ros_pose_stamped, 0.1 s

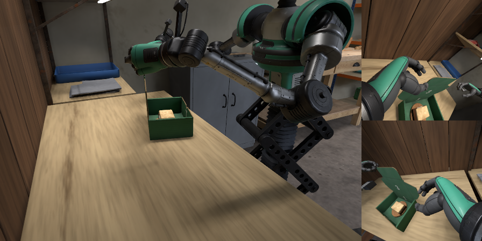R 546 -194 1059, -8 81 -58, 98 17 9, 28, tips 15 25 125, 24 68 125, 7 68 125, -10 40 66, -21 39 60. L 609 197 1131, -3 -95 -31, -100 3 0, 28, tips 15 -26 125, 24 -68 126, 6 -68 125, -10 -40 66, -21 -39 59. Base. Camera 642 912 1241, -18 -90 -40, -98 19 -1
right_pose: {position: {x: 0.5465, y: -0.1937, z: 1.0588}, orientation: {x: -0.556, y: -0.694, z: -0.326, w: 0.322}}
right_gripper: {position: 0.0279}
right_thumb: {thumb_x: 0.0152, thumb_y: 0.0255, thumb_z: 0.1245}
right_index: {index_x: 0.0239, index_y: 0.0684, index_z: 0.1254}
right_middle: {middle_x: 0.0066, middle_y: 0.0683, middle_z: 0.1253}
right_ring: {ring_x: -0.0097, ring_y: 0.0403, ring_z: 0.0662}
right_little: {little_x: -0.0214, little_y: 0.0392, little_z: 0.0599}
left_pose: {position: {x: 0.6088, y: 0.1970, z: 1.1307}, orientation: {x: 0.564, y: -0.582, z: 0.408, w: 0.421}}
left_gripper: {position: 0.0276}
left_thumb: {thumb_x: 0.0146, thumb_y: -0.0258, thumb_z: 0.1246}
left_index: {index_x: 0.0241, index_y: -0.0681, index_z: 0.1257}
left_middle: {middle_x: 0.0062, middle_y: -0.0685, middle_z: 0.1253}
left_ring: {ring_x: -0.0097, ring_y: -0.0404, ring_z: 0.0657}
left_little: {little_x: -0.0213, little_y: -0.0393, little_z: 0.0594}
base: {forward: 0.0000, left: 0.0000, turn_left: 0.000}

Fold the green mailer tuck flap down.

right_pose: {position: {x: 0.5862, y: -0.1725, z: 1.0589}, orientation: {x: -0.603, y: -0.629, z: -0.350, w: 0.345}}
right_gripper: {position: 0.0277}
right_thumb: {thumb_x: 0.0154, thumb_y: 0.0253, thumb_z: 0.1246}
right_index: {index_x: 0.0238, index_y: 0.0678, index_z: 0.1256}
right_middle: {middle_x: 0.0066, middle_y: 0.0682, middle_z: 0.1253}
right_ring: {ring_x: -0.0098, ring_y: 0.0398, ring_z: 0.0655}
right_little: {little_x: -0.0207, little_y: 0.0392, little_z: 0.0597}
left_pose: {position: {x: 0.6088, y: 0.1971, z: 1.1314}, orientation: {x: 0.565, y: -0.580, z: 0.410, w: 0.419}}
left_thumb: {thumb_x: 0.0147, thumb_y: -0.0254, thumb_z: 0.1247}
left_middle: {middle_x: 0.0062, middle_y: -0.0681, middle_z: 0.1260}
left_little: {little_x: -0.0211, little_y: -0.0393, little_z: 0.0595}
base: {forward: 0.0000, left: 0.0001, turn_left: 0.000}
